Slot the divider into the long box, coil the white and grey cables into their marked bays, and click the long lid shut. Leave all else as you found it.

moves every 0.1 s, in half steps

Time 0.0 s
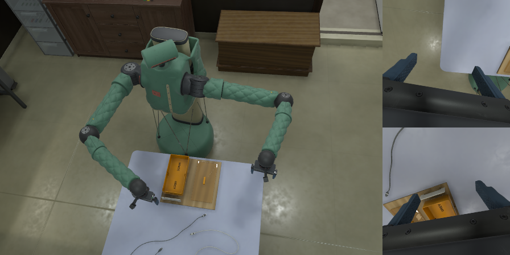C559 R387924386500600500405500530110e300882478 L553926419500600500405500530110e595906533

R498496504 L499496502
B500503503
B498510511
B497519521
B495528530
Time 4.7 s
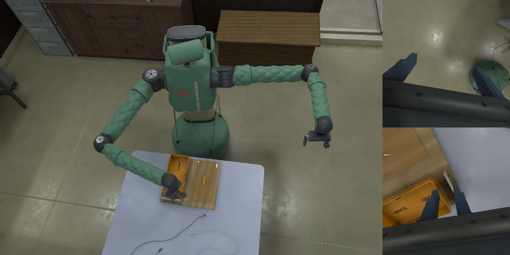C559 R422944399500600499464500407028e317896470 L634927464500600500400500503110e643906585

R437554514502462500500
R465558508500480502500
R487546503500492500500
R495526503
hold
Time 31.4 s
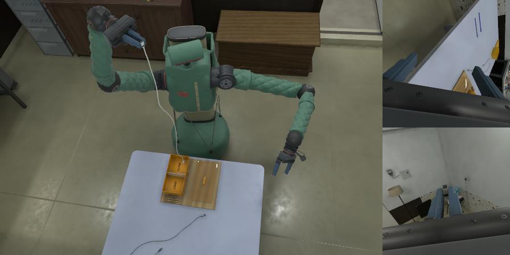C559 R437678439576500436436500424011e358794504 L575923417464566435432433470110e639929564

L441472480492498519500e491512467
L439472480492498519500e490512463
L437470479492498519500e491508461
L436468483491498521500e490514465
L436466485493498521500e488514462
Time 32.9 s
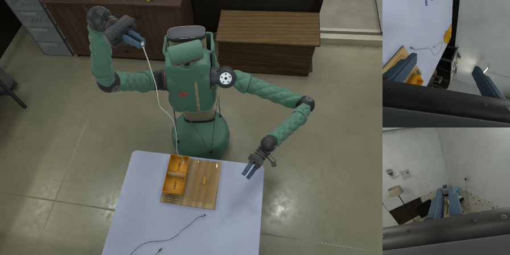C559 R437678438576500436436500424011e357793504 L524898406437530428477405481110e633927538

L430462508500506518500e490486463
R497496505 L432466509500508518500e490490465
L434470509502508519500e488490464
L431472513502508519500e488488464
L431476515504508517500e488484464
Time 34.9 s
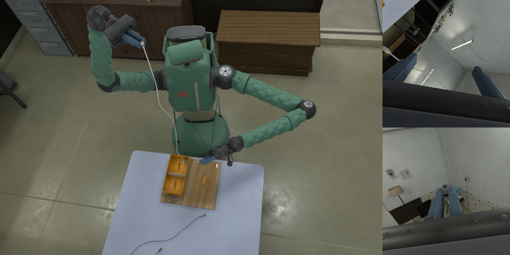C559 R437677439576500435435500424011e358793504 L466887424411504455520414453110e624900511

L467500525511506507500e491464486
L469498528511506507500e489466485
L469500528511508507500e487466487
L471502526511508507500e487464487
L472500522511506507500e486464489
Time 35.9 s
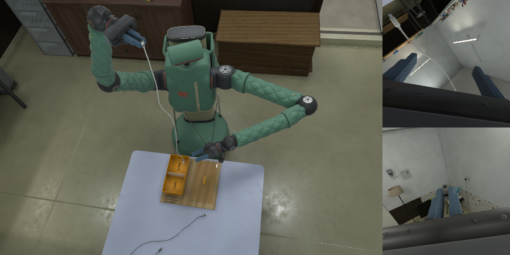C559 R437677439576500435435500424011e358793504 L456888434406501465523428435110e621883508

L483502521509504504500
L485502519509504504500
L488502518510504502500
L488500516508504502500
L491500514507502504500e491478494
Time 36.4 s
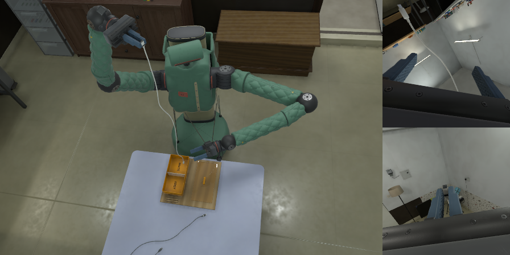C559 R437677439576500436436500424011e358793504 L454889437405501469523434429110e620876508

L492502515507502504500e491484494
L493500513508502502500e495476497
L493500511506502501500e489476493
L493500511506500501500e493476496
L493500511506500501500
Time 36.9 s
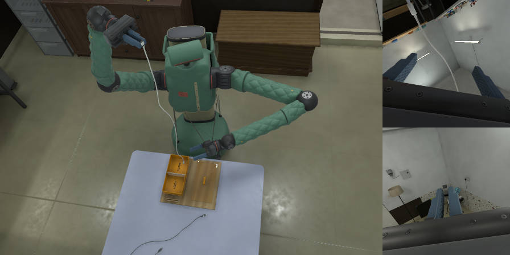C559 R437678439576500436436500424011e358793504 L454890439405500470524439424110e619872508

L496498509506502501500
L496500509e495482497
L496500509503500503500e493486494
L496500507503500503500e493488494
L494498507
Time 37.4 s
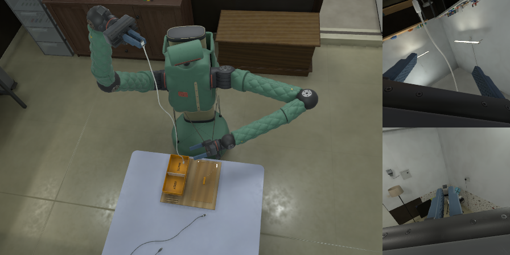C559 R437677439576500436436500424011e358793504 L454890440404500471524443422110e619868509

L494498507502502500500
hold
L497498505502500500500
hold
hold
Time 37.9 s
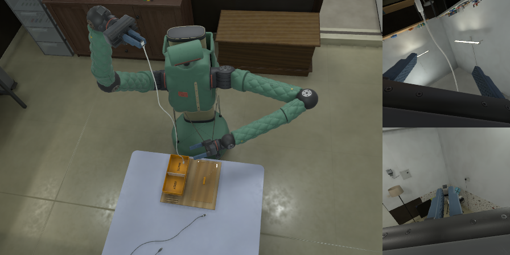C559 R437677439576500436436500424011e358793504 L454890441404500471524444421110e619868509

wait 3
L495496505
L492496506
Le492490492
hold
hold
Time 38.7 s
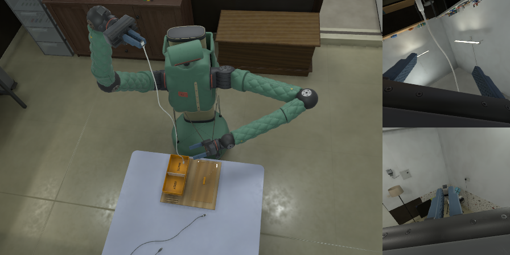C559 R437678439576500436436500424011e358793504 L453890441404500471524444421110e618867509

hold
L489506504500502500500
L479516501500504502500
L469524501499506506500
L459528499498508510500
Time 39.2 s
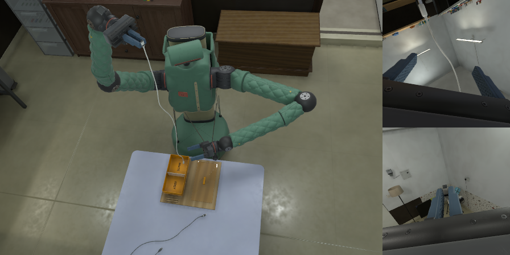C559 R437677439576500435435500424011e358793504 L449894441403497474523444420110e616868504

L453520499498510510500
L447508498496508507495
L435500495497508505500e445502436
L430496492499506506465e439500434
L436496491e447500445
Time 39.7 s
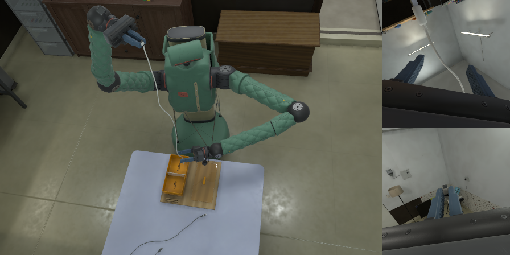C559 R437678439576500436436500424011e358793504 L433897439402490482521444420075e604870490

L450496494500500500460
L474496498500498500460
L491496502500500500460
L499498504500500500465
hold
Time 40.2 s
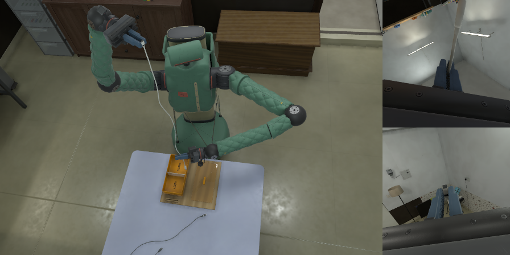C559 R437677439576500436436500424011e358793504 L429896438402490481521444420003e599871485

hold
hold
hold
hold
L497500503
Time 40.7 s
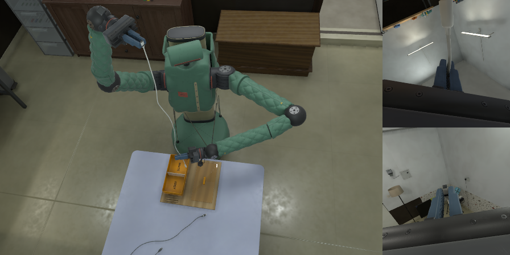C559 R437678439576500436436500424011e358793504 L429897438402490481521444420003e599871485

L497504503
L497508503
L497510503
L497510503
L497508503
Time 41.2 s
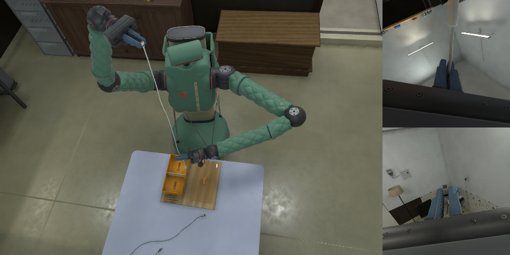C559 R437678439576500436436500424011e358793504 L429899438402490481521445420003e599873484

hold
hold
hold
hold
hold
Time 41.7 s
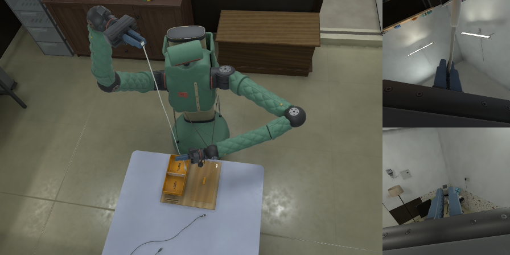C559 R437678439576500436436500424011e358793504 L429900438402490481521445420003e599873484

hold
R499498506498502500500 L495498503485500494500
R498498508498506500500 L494498507465502490500e487486493
R498500510500506500500 L492498508442504484500e485476492
R499500512500506500500 L487498511421506479500e483472492
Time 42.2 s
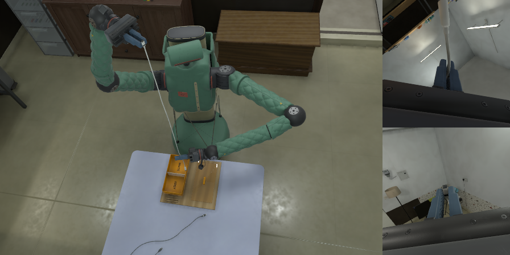C559 R437678439574500433433500426011e357793504 L428900439401493486514421440003e598871484

R497502512500506500500 L485500513409506477500e483474492
R497502512500506500500 L485500513402506479500
R495504513500506500500 L485498511403506483500
R493506513499506498500 L485498511402506487500
R493506513499506498500 L485496513397506490500
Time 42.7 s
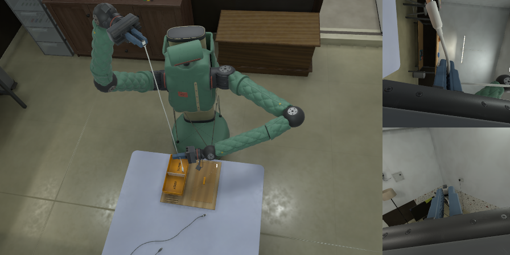C559 R437680442570500429429500430011e354794505 L425900441400500494498403524003e596870482

R493508511500504500500 L485496513395506494500
R495510511500504500500 L485494511392504495500
R495510511500506500500 L488494509392504497500
R493508511 L488494509392504497500
R493506511498504500500 L487492511392504497500
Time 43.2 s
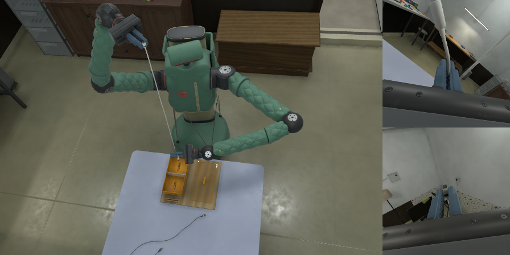C559 R437683443567501426426500433011e350795505 L421898444400500498498467594003e596882480

R489504510498506500500 L485490511396502498500
R485500511498506500500 L485488511400500499500
R484498508500506498500 L487486511404500498500
R482498506500506498500e488504499 L488486509404500498500
R481500502498506500500e486506499 L486486509404500498500
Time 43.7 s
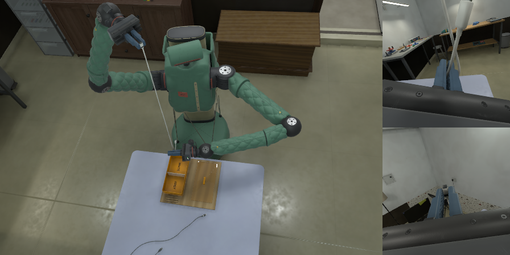C559 R433685444563500422422500437011e346795506 L418895445400500498499554584003e595889478

R480500499498506500500 L486486509404500498500
R481498495 L488490509414500498500
R482496496500506500500 L490490508424500499500
R486496497498506500500 L492492506443500499500
R491496502498506500500 L494494507463502500500
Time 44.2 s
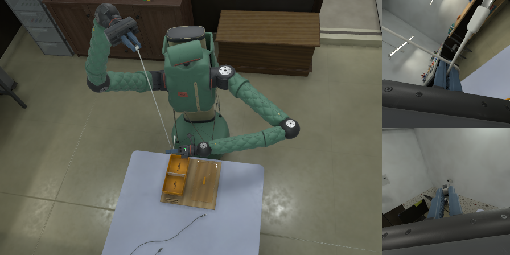C559 R430685443559500419419499441011e343796508 L416892446400500498500595532003e593892476

L497498505482502500500
R497494503 L499500504
hold
hold
hold
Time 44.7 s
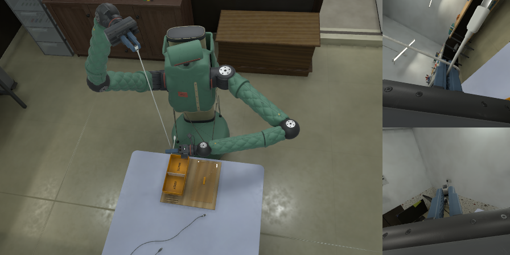C559 R430685442558501419419499442011e343795508 L416892447400500499500596527003e593893476

R497498503
R497498503499502498500 L499500504502500500510
R497498503 L497496505502500500507
R497498505 L497492505502500500521
R496498507 L497488505500500500500
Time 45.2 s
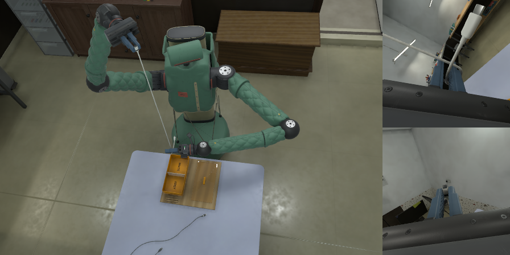C559 R429686443557500418418500443011e342796508 L416891447400500498499596527011e593893476

R494494507 L497486505498500500531
R494494507500502500500 L494480507498502500500
R494490509 L494480507496502499522
R494490507 L494478507494500501500
R492490506 L494480507492500500519
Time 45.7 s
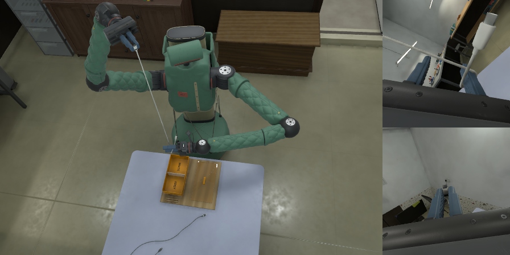C559 R428686443557501418418500443011e342795509 L415885447400500499499597522070e592888476

R492492506 L492480506488502499500
R492492506497502497500 L492482506488502499514
R493492504 L494484507485500501500
R495492505 L497486505485500501507
R497496505498502500500 L497488505482502500500
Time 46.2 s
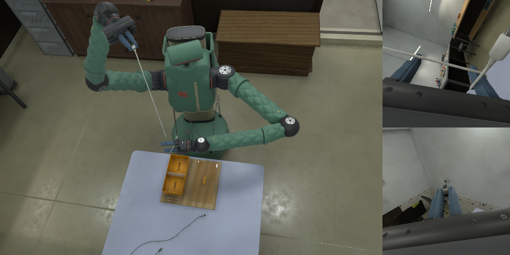C559 R427685444556501417417500444011e341795509 L414881448400500499500600509094e591885475

R498498501 L497492505476502498500
R496502491 L497496505463500500500
R496506481 L497498503451500501500
R496514474 L498500501438500500500
R498520473 L500500502431500498500
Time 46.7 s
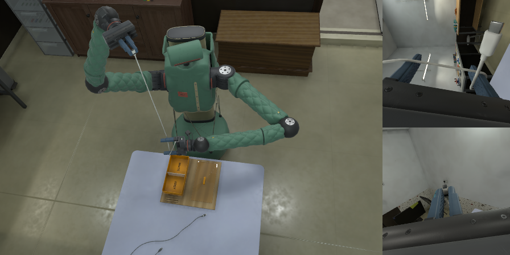C559 R427688439555500416417500445011e341797507 L413880448400500499500594467094e591886475

R496524472498502500500 L499500504433500499500
R497524477e487524478 L499500506438500500500
R498520483 L497500505451500501500
R498512491 L497498505467502500500
R501506496 L499500506484502500500
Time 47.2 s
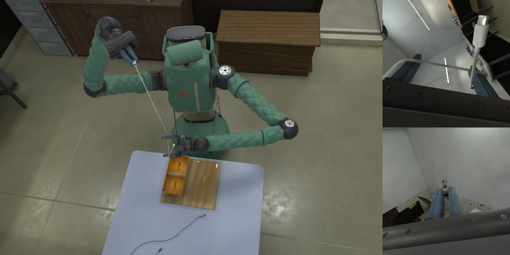C559 R426694434554500416416500446011e337801504 L413880448400500500500572430094e591890474

R500500500
hold
hold
hold
hold
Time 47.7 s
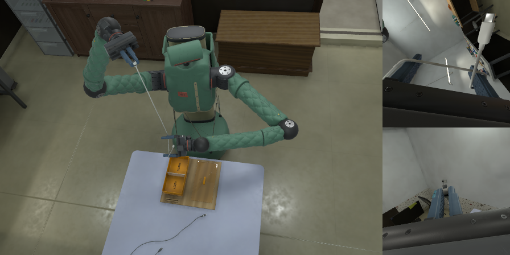C559 R426694434554500416416500446011e337802504 L413880448400500500500571429094e591891474

hold
hold
R499502496500502500500 L499500504490500500500
R499510485502504500500 L499498506478500499500
R500522467504506501500 L499496506459500499500
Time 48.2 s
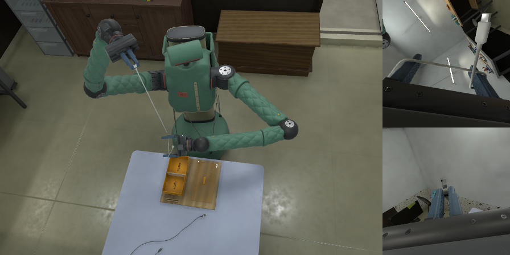C559 R426696431553502415415500447011e337802503 L413880448400500499500563422094e591891474

R501534453507510504500 L499496506443500499500
R500550438509512506500 L498494508424502501500
R502562431511512507500e508520475 L498494510412502500500e492546492
R501572424513512507500e506522473 L498492510403500500500
R499576424515514508500e511522470 L497490512395500500500
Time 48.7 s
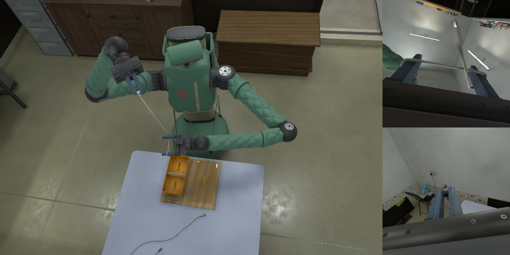C559 R427713413543513411410500456011e338805499 L413878449400500500500492400093e590896474

R499576424517514508500e518522465 L497490512391502499500
R500572422517514506500e524520467 L497490512393502500500
R498566419515514506500e532518467 L497488512395500500500
R498556419515514506500e540514468 L497488512399500501500
R497552417517512506500e551512465 L497486514401500501500
